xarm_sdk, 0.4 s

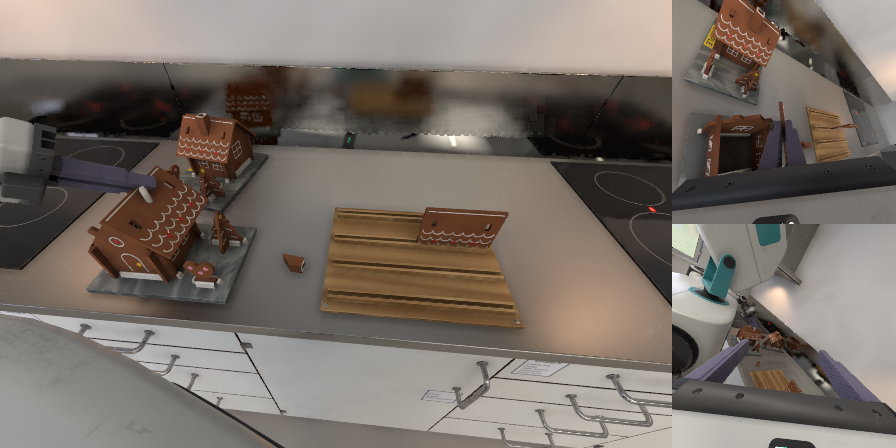R 234 -238 414, 36 93 -7, 88 -32 35, 128. L 356 502 164, 72 -37 -59, 24 -67 70, 7. Base. Head 25 44. Camera 144 35 454, 64 31 -70, 43 -90 0
right.set_servo_cartesian([233.7, -238.4, 413.5, 101.3, -69.0, 148.0])
right.set_gripper_position(850)
left.set_servo_cartesian([356.1, 501.6, 164.1, 130.2, -22.9, 44.8])
left.set_gripper_position(45)
base.move(0.0, 0.0, 0.0)
head.move(25.4, 44.5)

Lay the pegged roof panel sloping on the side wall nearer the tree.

right.set_servo_cartesian([233.6, -238.4, 413.5, 101.3, -69.0, 148.0])
left.set_servo_cartesian([355.1, 504.6, 159.7, 130.3, -22.9, 44.7])
left.set_gripper_position(52)
base.move(-0.2, 0.0, 0.0)
head.move(25.3, 44.4)
